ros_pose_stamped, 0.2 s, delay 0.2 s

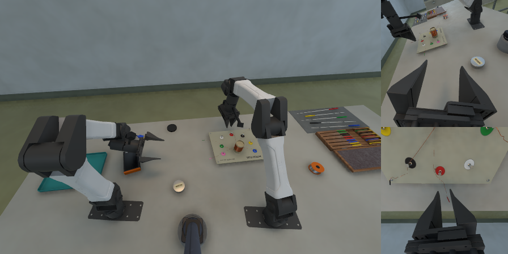R 491 -188 49, 9 3 -100, -37 93 -1, 24. L 265 146 129, 6 -94 -33, -90 9 -42, 75. Camera -81 3 645, 68 3 -73, 4 -100 0
right_pose: {position: {x: 0.4910, y: -0.1883, z: 0.0487}, orientation: {x: -0.186, y: 0.981, z: 0.005, w: 0.045}}
right_gripper: {position: 0.0240}
left_pose: {position: {x: 0.2648, y: 0.1463, z: 0.1286}, orientation: {x: 0.452, y: -0.678, z: 0.503, w: 0.288}}
left_gripper: {position: 0.0750}

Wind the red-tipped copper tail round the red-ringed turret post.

right_pose: {position: {x: 0.4897, y: -0.1886, z: 0.0390}, orientation: {x: -0.186, y: 0.982, z: 0.005, w: 0.041}}
left_pose: {position: {x: 0.2648, y: 0.1462, z: 0.1286}, orientation: {x: 0.451, y: -0.679, z: 0.503, w: 0.289}}
